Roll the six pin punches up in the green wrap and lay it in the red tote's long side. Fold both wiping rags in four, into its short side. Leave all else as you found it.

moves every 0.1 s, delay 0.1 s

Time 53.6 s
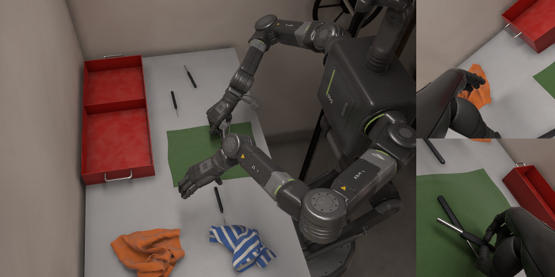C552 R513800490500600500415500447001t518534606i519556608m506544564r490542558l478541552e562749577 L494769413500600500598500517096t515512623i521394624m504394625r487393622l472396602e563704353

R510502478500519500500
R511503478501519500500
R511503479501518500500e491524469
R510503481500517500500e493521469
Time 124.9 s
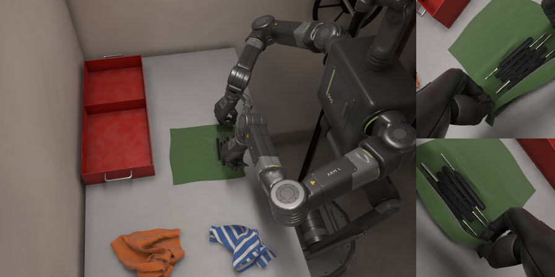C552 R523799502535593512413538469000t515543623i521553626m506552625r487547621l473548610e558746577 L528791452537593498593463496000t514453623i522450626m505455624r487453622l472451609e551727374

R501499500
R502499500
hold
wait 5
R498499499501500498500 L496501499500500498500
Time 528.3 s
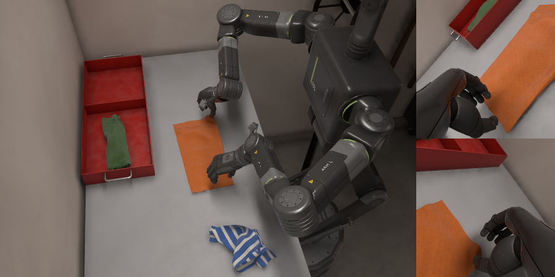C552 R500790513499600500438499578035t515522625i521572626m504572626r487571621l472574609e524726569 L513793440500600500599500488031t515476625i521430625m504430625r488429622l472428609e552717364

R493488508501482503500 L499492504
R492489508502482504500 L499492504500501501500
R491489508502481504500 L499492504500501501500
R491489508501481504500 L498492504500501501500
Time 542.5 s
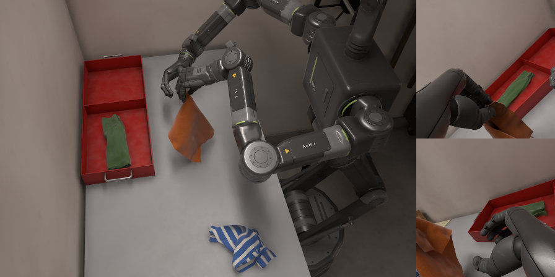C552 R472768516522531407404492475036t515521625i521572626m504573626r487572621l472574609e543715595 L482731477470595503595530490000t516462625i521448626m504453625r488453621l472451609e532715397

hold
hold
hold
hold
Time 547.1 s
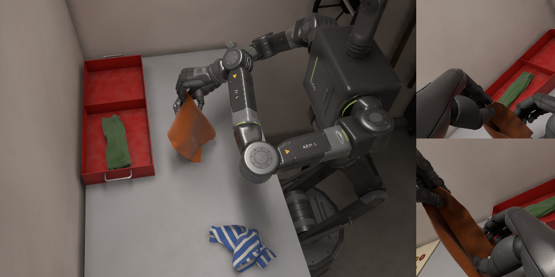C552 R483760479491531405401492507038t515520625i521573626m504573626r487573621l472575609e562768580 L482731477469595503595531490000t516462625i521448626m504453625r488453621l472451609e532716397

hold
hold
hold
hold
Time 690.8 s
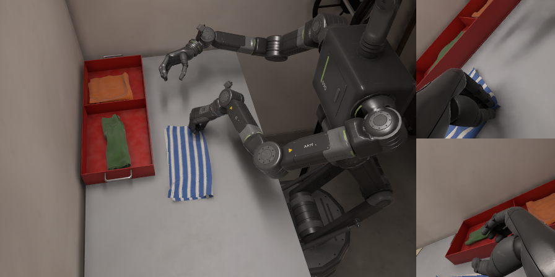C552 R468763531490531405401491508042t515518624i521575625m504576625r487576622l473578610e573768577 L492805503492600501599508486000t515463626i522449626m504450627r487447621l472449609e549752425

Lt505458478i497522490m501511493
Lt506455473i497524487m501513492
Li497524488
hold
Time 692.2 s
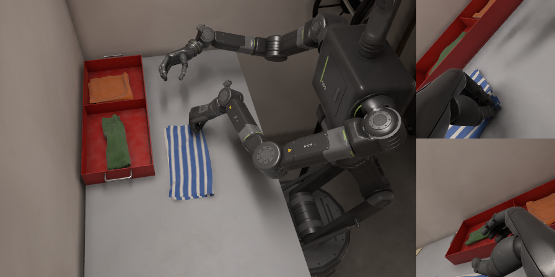C552 R467763531490531405401492508042t515518624i521575625m504576625r487576622l473578610e573768577 L491803503492600501599508486000t515460625i522449626m504453624r487453621l472451609e549752424

L500486498500500501500
L500486499e495491499
L500487498e493488498
L500490498e494490499
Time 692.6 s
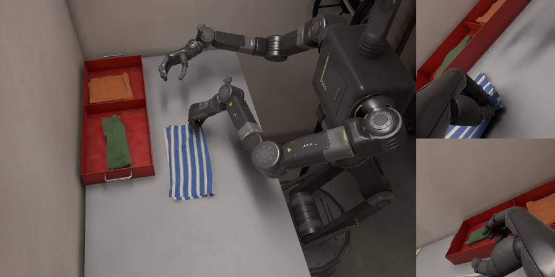C552 R467763531490531405401491508042t515518624i521575625m504576625r487576622l473578610e573768577 L491797503491600501599509486000t515460625i522449626m504453624r487453621l472451609e547748423

L501494499e497495500
hold
hold
hold
R502499497t500503500i500498500m500498500r500498500l500499500 L500487495500500501500
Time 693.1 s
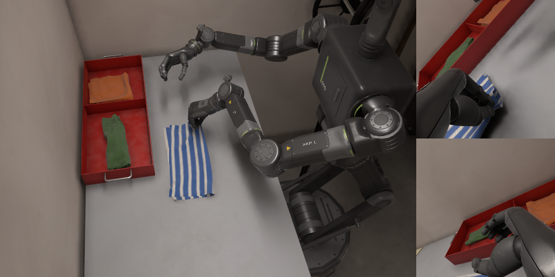C552 R467763531490531405401491508042t515518624i521575625m504576625r487576622l473578610e573768577 L491796502491600501599509486000t515460625i522449626m504453624r487453621l472451609e546747423

R503499495t500506499m500499500l500497500 L498475492501500502500e493485491
R504499494t501518496i500491498m500496499r500498500 L497468489501500503500e489476487
R504498494t500504499i500499500m500499500 L498469490500500503500e490477489
R504499494t501512497i500493499m500496499 L498470490500500503500e493483490
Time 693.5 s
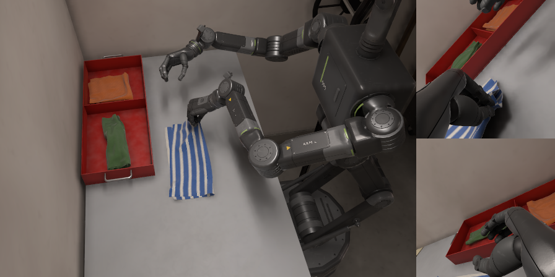C552 R468763529490531405401491508028t516529623i521570624m504573624r488574622l473576610e573769577 L490787500488599502598512486000t515460625i522449626m504453624r487453621l472451609e542740418

R504498494t499491502i500504501m500500501 L498469491
R504498494 L498468489500500503500
R505498493 L498469488500500503500
R505498493 L498469487500499503500
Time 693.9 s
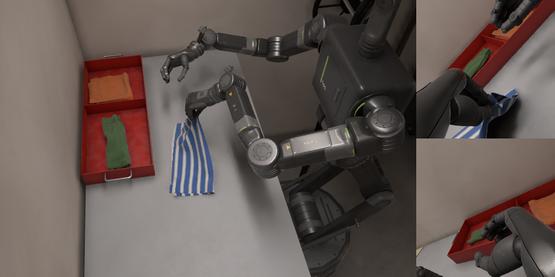C552 R469762527490531405401492508034t515523624i521572625m504573625r488574622l473575610e574769577 L488775496484599502598516486000t515460625i522449626m504453624r487453621l472451609e541735413

R505498493 L497470487501499503500
R505497493 L498470487501499503500
R505497492 L497471487500499503500e497483489
R505497492 L497470487500500503500
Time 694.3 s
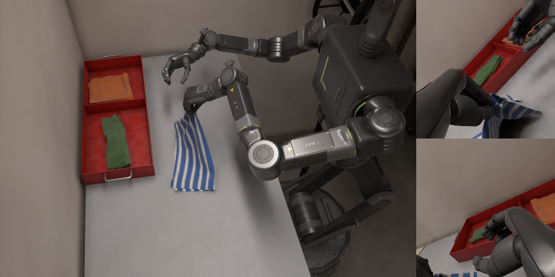C552 R471762525490531405401492508036t515521624i521573625m504573625r488574622l473575610e575770577 L487763491481598503597520487000t515460625i522448626m504453624r487453621l472451609e540729409

R505497492 L498470487500500503500
R506496492 L498471486500499503500
R506496492 L498472487500499503500
R506496492 L498474488
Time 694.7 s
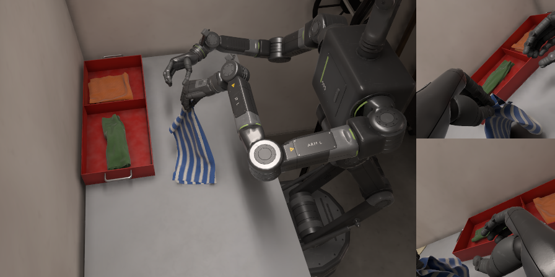C552 R472761522490531405401492508036t515521624i521573625m504573625r488574622l473575610e576770577 L485752486476597502596524488000t515460625i522448626m504453624r487453621l472451609e539724404

R505496492 L499475490501500502500
R505496491 L499476490501500503500
R505496491 L499476489500499503500
R505496491 L499477489500499503500e500487493
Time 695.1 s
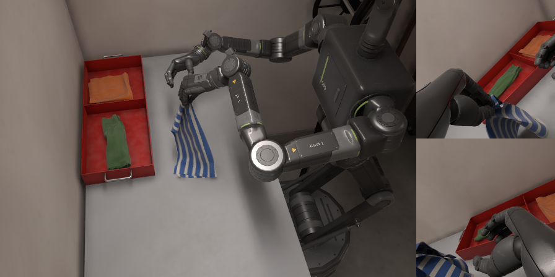C552 R474760518490531405401491508036t515521624i521573625m504573625r488574622l473575610e577770577 L483742482473596503596527488000t515460625i522448626m504453624r487453621l472451609e539720401

R506496491 L499477490e500486494
R506496491 L498476490500499502500
R505496492 L498478491500499502500
R504497494 L500486494
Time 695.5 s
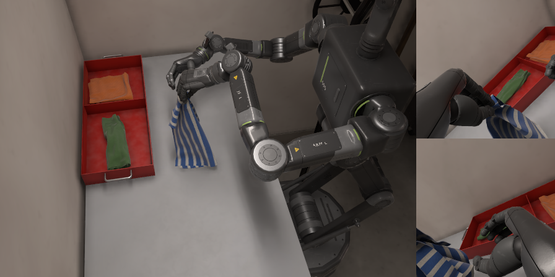C552 R476759515490531405401491508036t515521624i521573625m504573625r488574622l473575610e578770577 L482733478470595503595530490000t515460625i522448626m504453624r487453621l472451609e539715399

L501493497
hold
L501499499
hold
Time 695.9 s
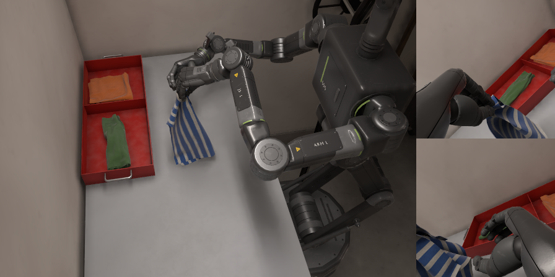C552 R476759514490531405401491508036t515521624i521573625m504573625r488574622l473575610e578770577 L482731477470595503595531490000t515460625i522448626m504453624r487453621l472451609e539714399

hold
hold
hold
L502499498
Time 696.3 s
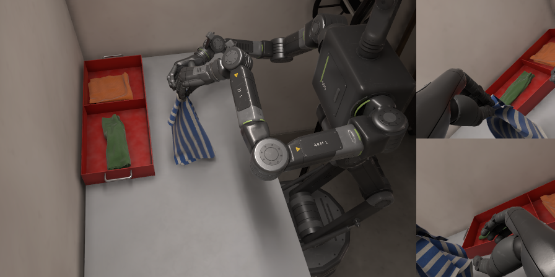C552 R476759514490531405401491508036t515521624i521573625m504573625r488574622l473575610e578770577 L482731477470595503595531490000t515460625i522448626m504453624r487453621l472451609e539714399

hold
hold
hold
hold
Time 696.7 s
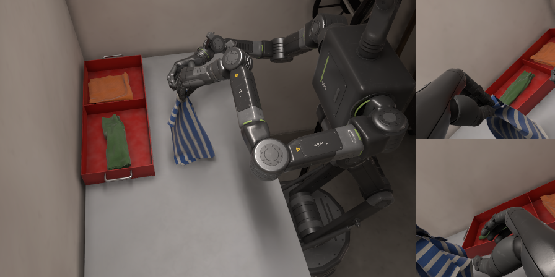C552 R476759514490531405401491508036t515521624i521573625m504573625r488574622l473575610e578770577 L482731477470595503595531490000t515460625i522448626m504453624r487453621l472451609e539714398

hold
hold
hold
hold
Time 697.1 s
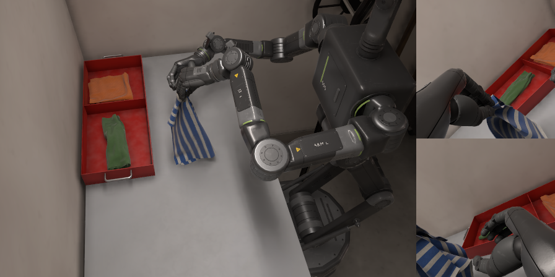C552 R476759514490531405401491508036t515521624i521573625m504573625r488574622l473575610e578770577 L482731477470595503595531490000t515460625i522448626m504453624r487453621l472451609e539714398

hold
hold
hold
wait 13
L501498498501501507500
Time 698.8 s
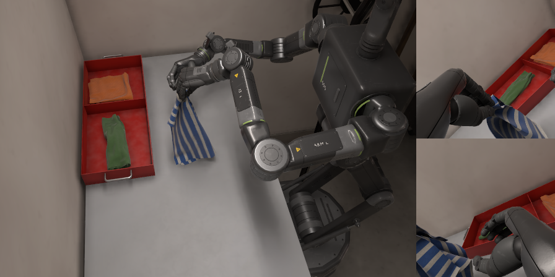C552 R476759514490531405401491508036t515521624i521573625m504573625r488574622l473575610e578770577 L482731477470595503595531490000t515460625i522448626m504453624r487453621l472451609e539714398

L500498498502501514500
L501498497502501517500
L501497498502501517500
L501497498502501516500
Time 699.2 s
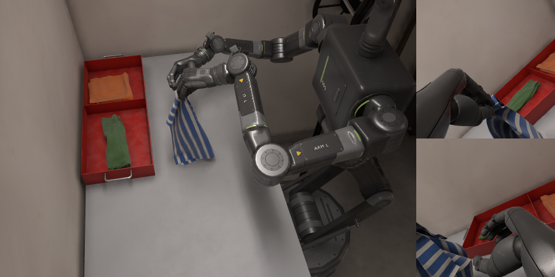C552 R476759514490531405401491508036t515521624i521573625m504573625r488574622l473575610e578770577 L481730477453588505588547490000t515460625i522448626m504453624r487453621l472451609e541718394

L500498498502501516500e504508491
L500498498502501517500
L500499497501501517500
R501498499 L500499497502501517500
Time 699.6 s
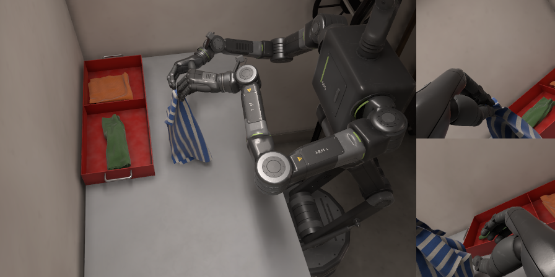C552 R476759514490531405401492508036t515521624i521573625m504573625r488574622l473575610e578771577 L480729476435575509574566490000t515460625i522448626m504453624r487453621l472451609e542723391

L500498497502501517500
L500499497502501516500
L500499498502501516500e505513496
L499499498503501517500
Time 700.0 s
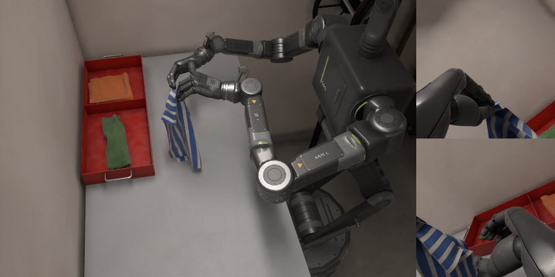C552 R476759514490531405401491508036t515521624i521573625m504573625r488574622l473575610e578771577 L479728476419558512557581491000t515459625i522448626m504453624r487453621l472451609e545729389

L499499498503501517500
L499499497502501517500e504512499
L499499497502501517500
L499499498502501517500
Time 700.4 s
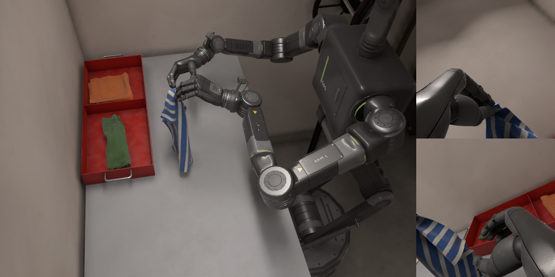C552 R476759514490531405401492508036t515521624i521573625m504573625r488574622l473575610e578771577 L477727475408537515537593494000t515459625i522448626m504453624r487453621l472451609e546734388

L499499498503501517500
L499499498503501517500
L499499498502501515500e501507505
L500499498501501510500
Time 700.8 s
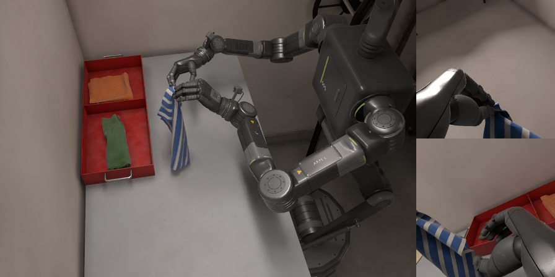C552 R476759514490531405401491508036t515521624i521573625m504573625r488574622l473575610e578771577 L476727475403515517514599498000t515459625i522448626m504453624r487453621l472451609e548739389

hold
L501499499
hold
hold
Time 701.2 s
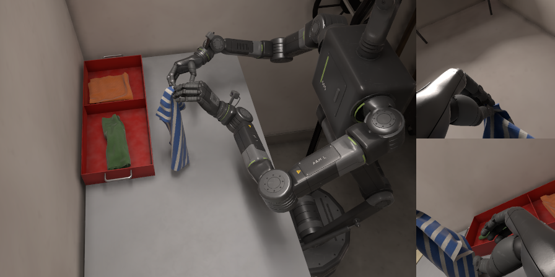C552 R476759514490531405401491508036t515521624i521573625m504573625r488574622l473575610e578770577 L476726475402509518508600498000t515458625i522447626m504453624r487453621l472451609e548739390

hold
hold
hold
hold
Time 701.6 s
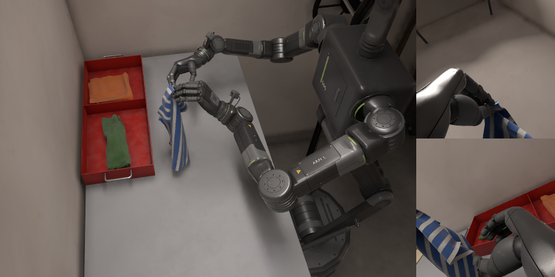C552 R476759514490531405401491508036t515521624i521573625m504573625r488574622l473575610e578771577 L476726475402509518508600498000t515457624i522447626m504453624r487453621l472451609e548739390

hold
hold
hold
hold
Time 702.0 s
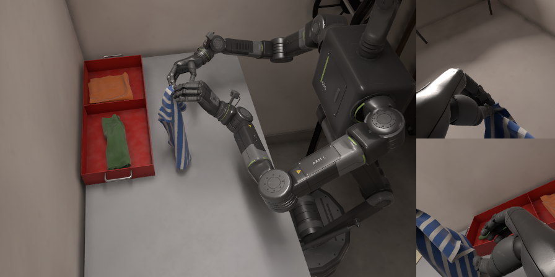C552 R476759514490531405401491508036t515521624i521573625m504573625r488574622l473575610e578771577 L476726475402509518509600498000t515457624i522447626m504453624r487453621l472451609e548739390

hold
hold
hold
hold
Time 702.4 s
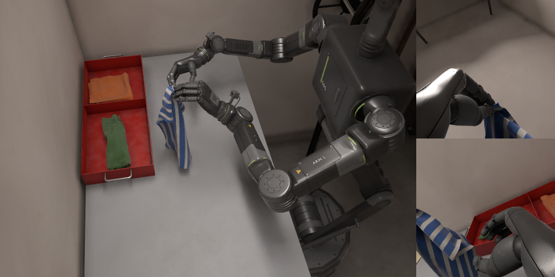C552 R476759514490531405401491508036t515521624i521573625m504573625r488574622l473575610e578771577 L476726475402509518509600498000t515457624i522447626m504453624r487453621l472451609e548739390

hold
hold
hold
hold
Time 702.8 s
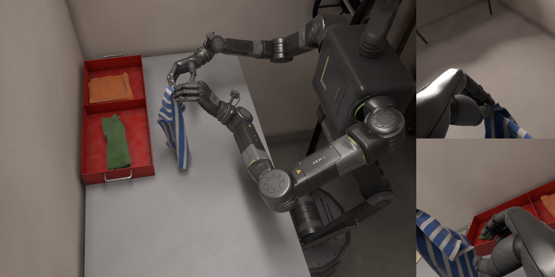C552 R476759514490531405401491508036t515521624i521573625m504573625r488574622l473575610e578771577 L476726475402509518509600498000t515457624i522447626m504453624r487453621l472451609e548739390

hold
hold
hold
hold
R501498499500499500500 L502496497499503495500
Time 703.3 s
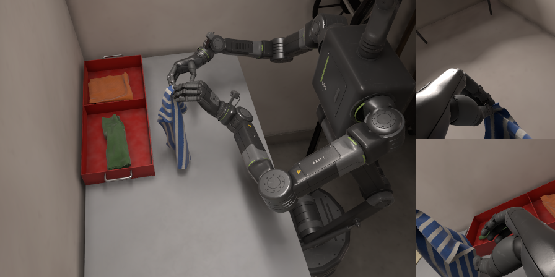C552 R476759514490531405401491508036t515521624i521573625m504573625r488574622l473575610e578771577 L476726475402509518509600498000t515457624i522447626m504453624r487453621l472451609e548739390

R501498498500497500500 L502493496497506490500
R501497498500496500500 L502492494496508488500
R501497497500496500500 L503493494495509488500
R501497498500496500500 L503493494495509487500t506460476e503475480
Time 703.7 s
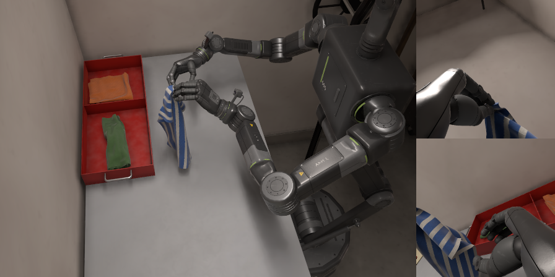C552 R476759514494531405400492504036t515521624i521573625m504573625r488574622l473575610e576770576 L476725474406522525521597493000t514457624i522447626m504453624r487453621l472451609e549733382

R501498498500496500500 L502491495496509487500e503472481
R501498499500496500500 L502492496496509487500e503472484
R502497498500496501500 L502493496496509488500e504471484
R501497498500496500500 L502493495495509488500e505471485
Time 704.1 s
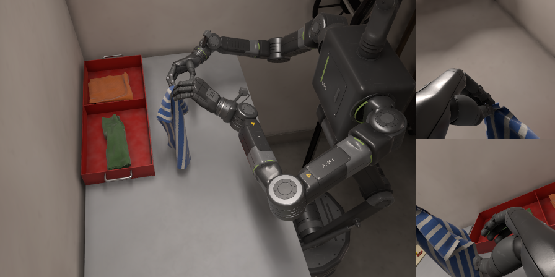C552 R476758514499531405400492498036t515521624i521573625m504573625r488574622l473575610e574770576 L477723473415540534536592483000t514456624i522447627m504452625r487453621l472451609e550722375

R501497498500496500500 L502493494495509487500e506470486
R501497498500496500500 L502493495495508487500e505468490
R501498497500496500500 L502493495494509488500e506465490
R500497497500496500500 L502493496493509489500e506461494
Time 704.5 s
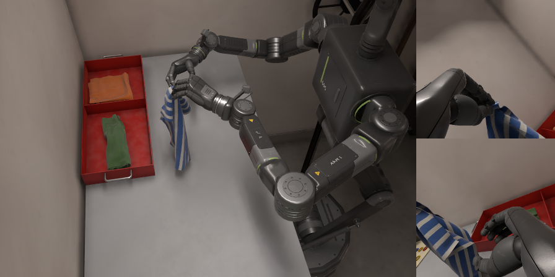C552 R476758513505531405401492492036t515521624i521573625m504573625r488574622l473575610e571769575 L478722471428557540549582471000t514456624i522447627m504451625r487453621l472451609e552709370

R501497497500495500500 L501493496492509489500
R500496498500495501500 L502492497492509490500
R501498497500495500500 L502494496491509490500
R500498497500495500500 L502494496491509490500
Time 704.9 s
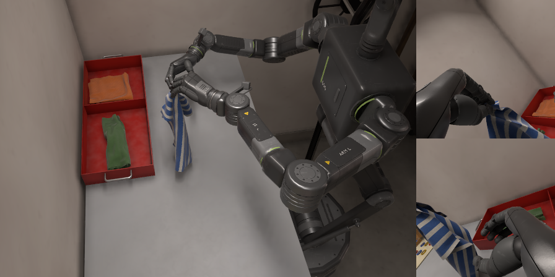C552 R476757512511531405401491486036t515521624i521573625m504573625r488574622l473575610e568768574 L478720470443571541555571456000t514455624i522446627m504451625r487453621l472451609e555692369

R500496497500495500500 L501493496492509490500
R500497497500495500500 L501494497492509489500
R501497497501495501500 L501494496491509489500
R501497497501495501500 L501493497491509489500
